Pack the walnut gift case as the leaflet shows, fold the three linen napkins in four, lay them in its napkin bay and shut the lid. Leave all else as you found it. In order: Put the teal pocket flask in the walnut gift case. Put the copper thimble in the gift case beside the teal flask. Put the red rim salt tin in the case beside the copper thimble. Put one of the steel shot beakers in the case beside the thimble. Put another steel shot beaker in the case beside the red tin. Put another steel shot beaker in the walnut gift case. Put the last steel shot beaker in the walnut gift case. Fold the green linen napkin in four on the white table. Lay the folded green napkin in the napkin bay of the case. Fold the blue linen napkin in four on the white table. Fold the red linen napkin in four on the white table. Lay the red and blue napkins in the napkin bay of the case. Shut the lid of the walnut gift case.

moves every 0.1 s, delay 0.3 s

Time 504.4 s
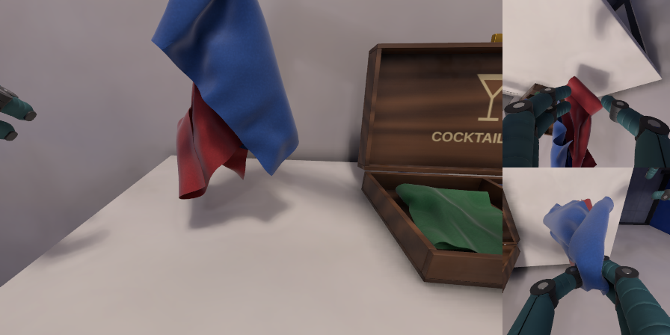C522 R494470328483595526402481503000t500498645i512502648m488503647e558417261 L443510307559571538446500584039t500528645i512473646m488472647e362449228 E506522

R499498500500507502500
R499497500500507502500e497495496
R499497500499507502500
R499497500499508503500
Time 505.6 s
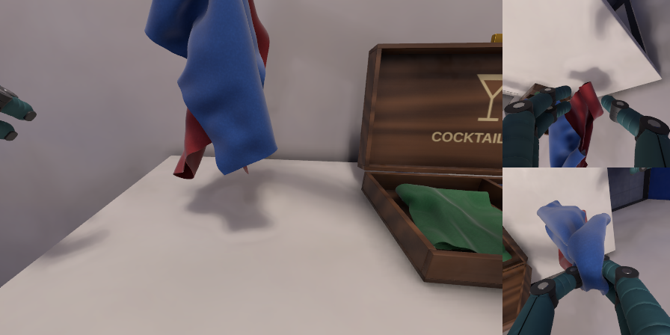C522 R493467328482594529411472535000t500498645i512503648m488503647e556414259 L443510307559571538446500584039t500528645i512473646m488472647e362449228 E506522

R499498500499508502500e494496497
R499498500499508502500
R499498499499508501500
R499497499499508501500
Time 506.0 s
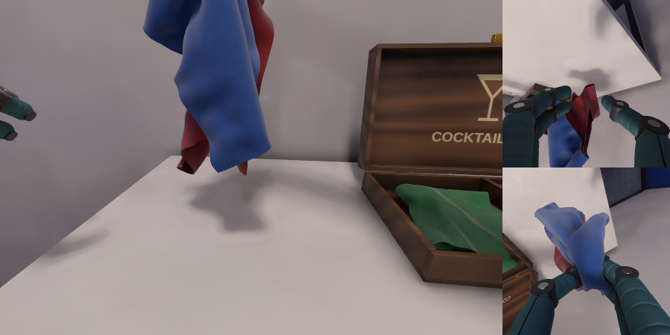C522 R492466327483594529416471546000t500498645i512503648m488502647e554413258 L443510307559571538446500584039t500528645i512473646m488472647e362449228 E506522

R498498500499507502500
R499498500500508502500
R499498500500508502500
R499497500499508502500
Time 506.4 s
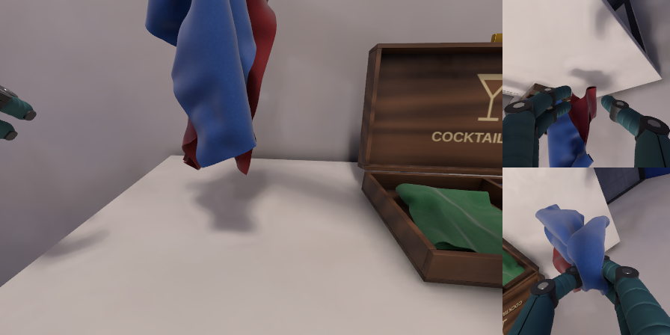C522 R492465327485594530423470556000t500498645i512503648m488502647e552412257 L443510307559571538446500584039t500528645i512473646m488472647e362449228 E506522

R499498500499508502500
R499498500500508502500
R499498499500508502500
R498497499499508502500
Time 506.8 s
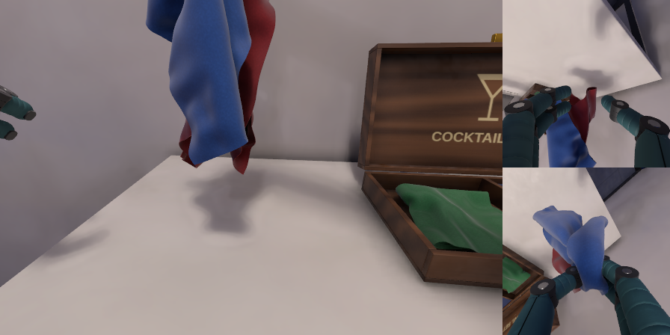C522 R491464327486594531431468565000t500498645i512503648m488502647e551411256 L443510307559571538446500584039t500528645i512473646m488472647e362449228 E506522

R498497500499508502500
R499498500500508502500
R499498500500508502500
R499498499500508502500
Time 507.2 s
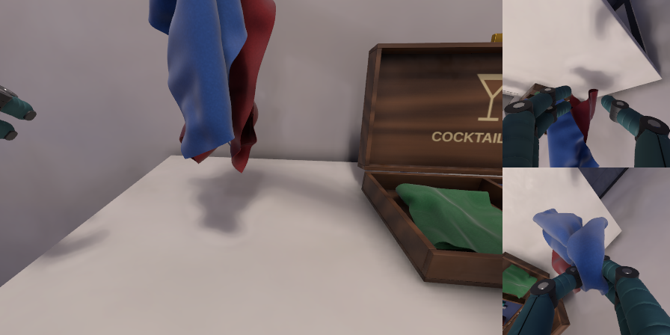C522 R490463327487594532440467573000t500498645i512503648m488502646e550411255 L443510307559571538446500584039t500528645i512473646m488472647e362449228 E506522

R499498499500507502500
R499498500500507502500
R499498500500508503500
R499498500500508503500
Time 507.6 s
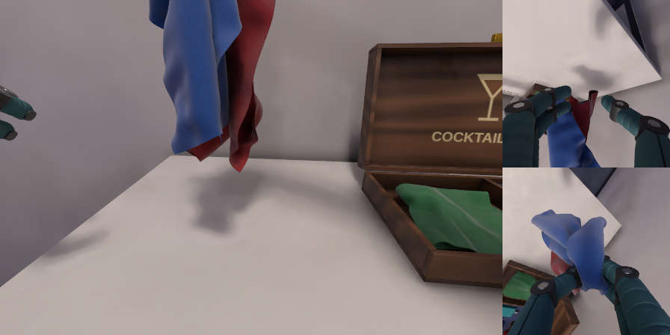C522 R490462327488594533450466579000t500498645i512503648m488502646e549410254 L443510307559571538446500584039t500528645i512473646m488472647e362449228 E506522

R499497500500508502500
R499497500500508502500
R499498499500508502500
R499498499500508502500e499499500
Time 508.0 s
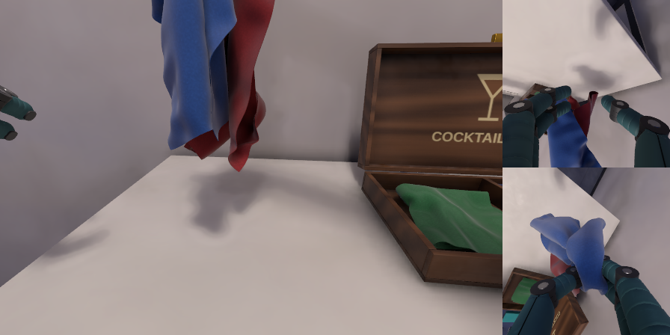C522 R490461327488593534460464584000t500498645i512503648m488502646e548409253 L443510307559571538446500584039t500528645i512473646m488472647e362449228 E506522

R498498499501508502500
R499498500501506501500e501501502
R499498500500504501500
hold
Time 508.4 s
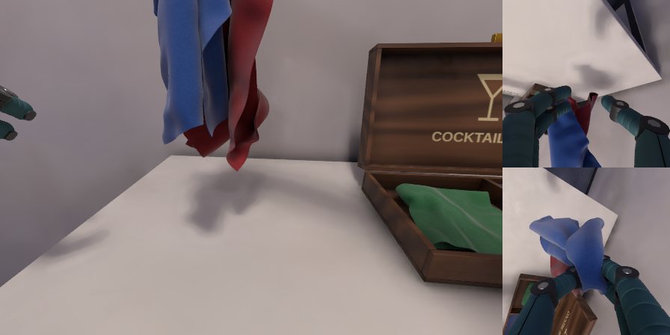C522 R489460327489593536472463588000t500498645i512503648m488502646e547409253 L443510307559571538446500584039t500528645i512473646m488472647e362449228 E506522

hold
hold
hold
hold
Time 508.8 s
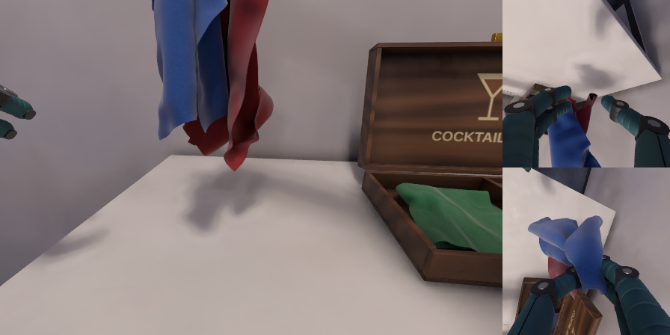C522 R489460327490593536477462590000t500498645i512504648m488502646e547409253 L443510307559571538446500584039t500528645i512473646m488472647e362449228 E506522

hold
hold
hold
hold
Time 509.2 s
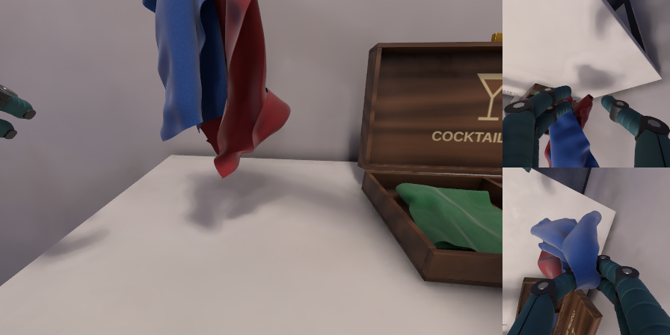C522 R489460327490593536477462590000t500498645i512504648m488502646e547409253 L443510307559571538446500584039t500528645i512473646m488472647e362449228 E506522

hold
hold
hold
hold
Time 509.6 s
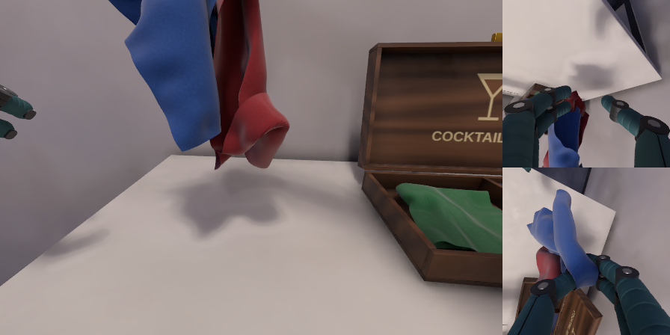C522 R489460327490593536476462590000t500498645i512504648m488502646e547409253 L443510307559571538446500584039t500528645i512473646m488472647e362449228 E506522

hold
hold
hold
hold
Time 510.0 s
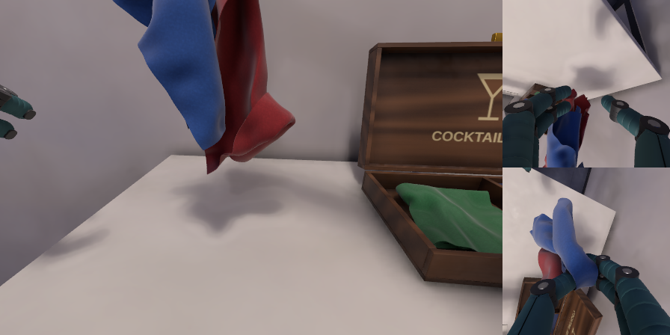C522 R489460327490593536476462590000t500498645i512504648m488502646e547409253 L443510307559571538446500584039t500528645i512473646m488472647e362449228 E506522

hold
hold
hold
hold
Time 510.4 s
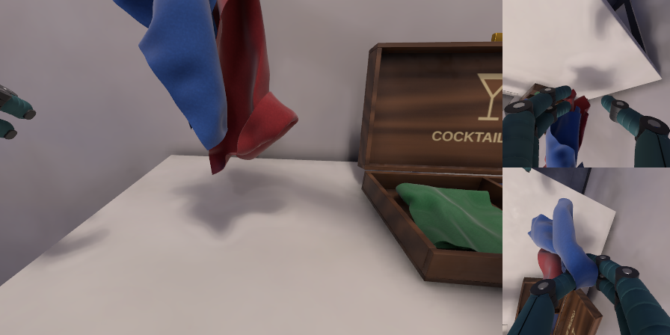C522 R489460327490593536476462590000t500498645i512504648m488502646e547409253 L443510307559571538446500584039t500528645i512473646m488472647e362449228 E506522

hold
hold
hold
hold
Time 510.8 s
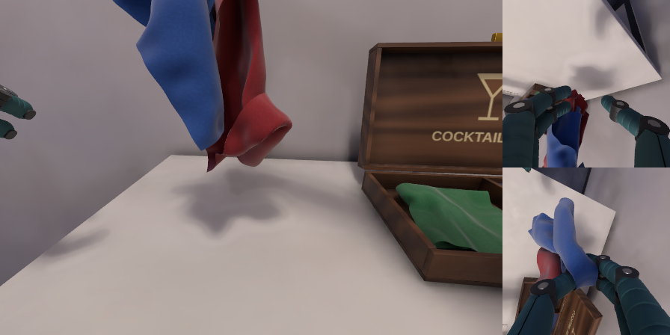C522 R489460327490593536476462590000t500498645i512504648m488502646e547409253 L443510307559571538446500584039t500528645i512473646m488472647e362449228 E506522

hold
hold
hold
hold
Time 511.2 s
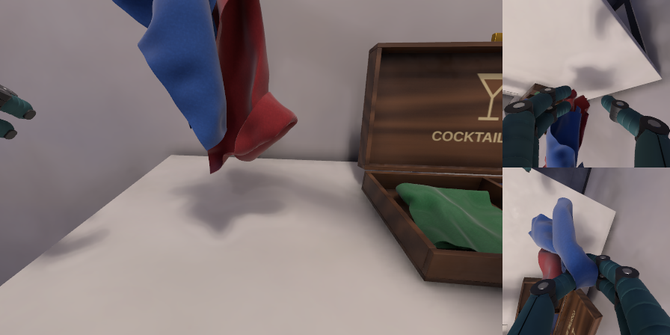C522 R489460327490593536476462590000t500498645i512504648m488502646e547409253 L443510307559571538446500584039t500528645i512473646m488472647e362449228 E506522

hold
hold
hold
hold
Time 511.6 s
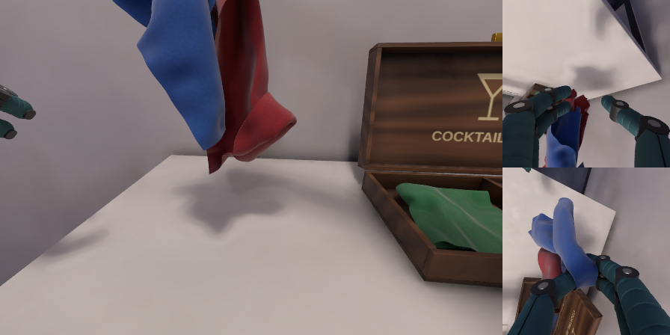C522 R489460327490593536476462590000t500498645i512504648m488502646e547409253 L443510307559571538446500584039t500528645i512473646m488472647e362449228 E506522

hold
L501500500501501499500
L503500500502502498500
L506501499502504497500
L509502498502506496500
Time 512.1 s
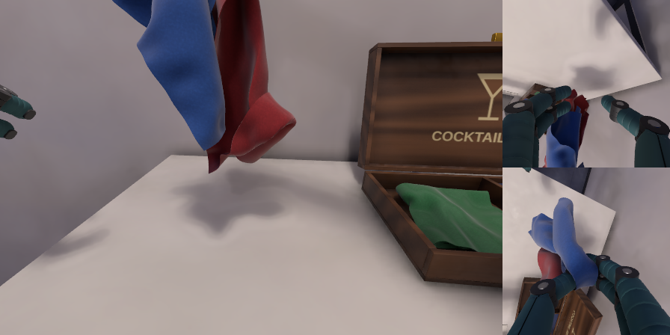C522 R489460327490593536476462590000t500498645i512504648m488502646e547409253 L443510307560570538446500584039t500528645i512473646m488472647e362449228 E506522

L510502498503507495500
L511501498503508494500
L511502497503508494500
L511502498503508494500
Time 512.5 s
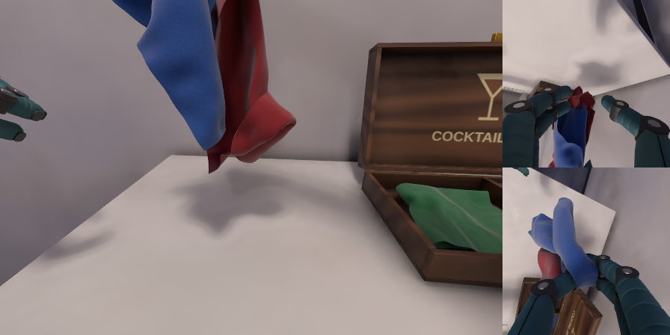C522 R489460327490593536476462590000t500498645i512504648m488502646e547409253 L447510306567566536453500588039t500528645i512473646m488472647e363449230 E506522

L511502499503508494500
L512501499503508494500
L512501498502508493500e503501511
L512501498502508493500
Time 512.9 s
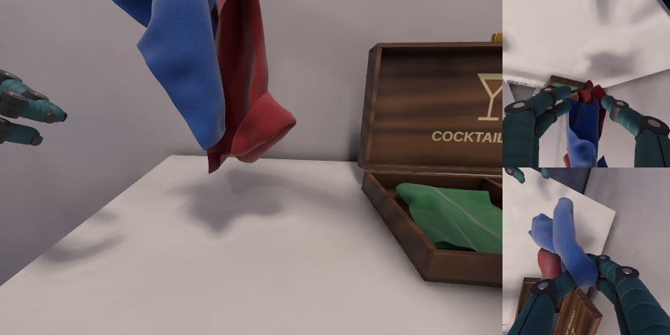C522 R489460327490593536476462590000t500498645i512504648m488502646e547409253 L452511305576558530464500593039t500528645i512473646m488472647e363450233 E506522

L512501499502508494500
L512503499502508494500
L513502500502508493500
L514502501501508493500
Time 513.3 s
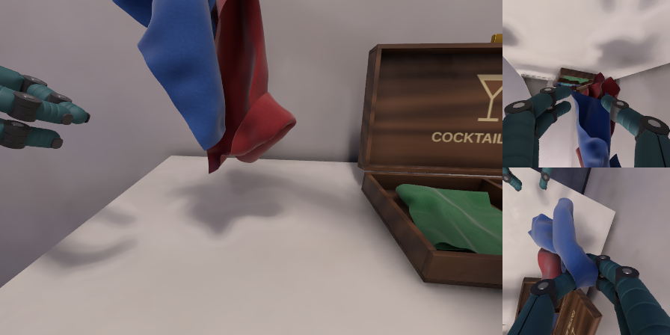C522 R489460327490593536476462590000t500498645i512504648m488502646e547409253 L457512304584549522475500597039t500528645i512473646m488472647e365452239 E506522

L514502500501508493500
L514501500501507493500
L513501501501507493500
L513502501500508493500
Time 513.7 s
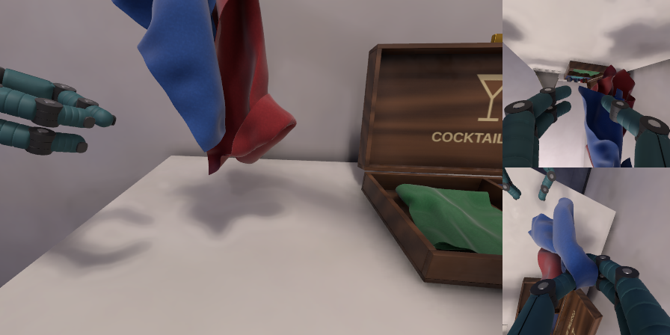C522 R489460327490593536476462590000t500498645i512504648m488502646e547409253 L463512304591540512487500599039t500528645i512473646m488472647e366456246 E506522

L513502500500507493500
L512501500500506494500
L508501501500505496500
L505501500500503498500
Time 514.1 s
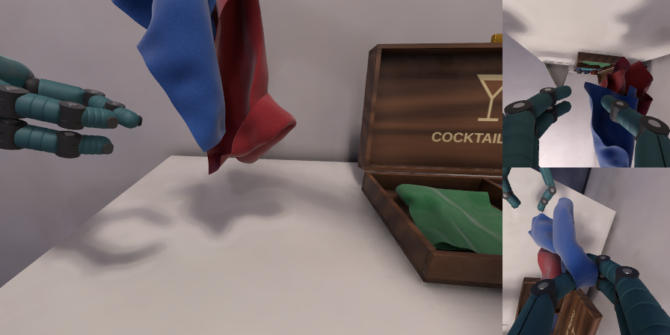C522 R489460327490593536476462590000t500498645i512504648m488502646e547409253 L469512304595530502498500600039t500528645i512473646m488472647e369461253 E506522

hold
hold
hold
hold
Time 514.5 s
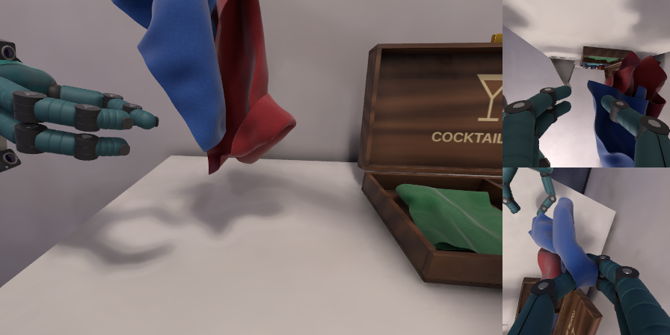C522 R489460327490593536476462590000t500498645i512504648m488502646e547409253 L472513304596526497503500600039t500528645i512473646m488472647e370464256 E506522

hold
L501500500
L501500500499499500500
hold
L500500500499498501500
L501500500
L501500500
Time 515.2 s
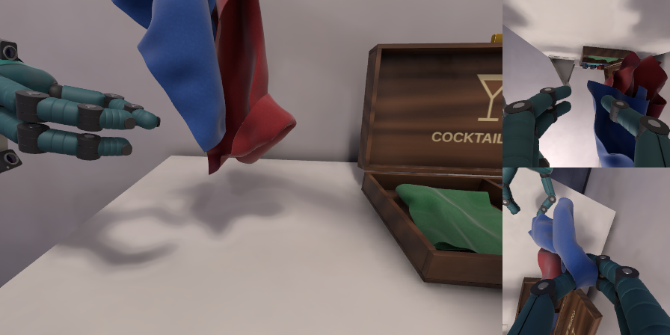C522 R489460327490593536476462590000t500498645i512504648m488502646e547409253 L472513304596526498502501600039t500528645i512473646m488472647e370464256 E506522

L501501499499499500500
L501501499499498500500
L500500500499498501500
L500499500499498501500
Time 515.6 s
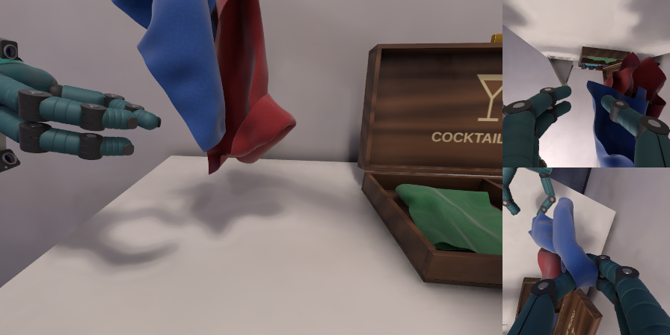C522 R489460327490593536476462590000t500498645i512504648m488502646e547409253 L472513304596527499500502600039t500528645i512473646m488472647e370463255 E506522

hold
L501501500499499500500
L501501500499498500500
L501500500499498501500
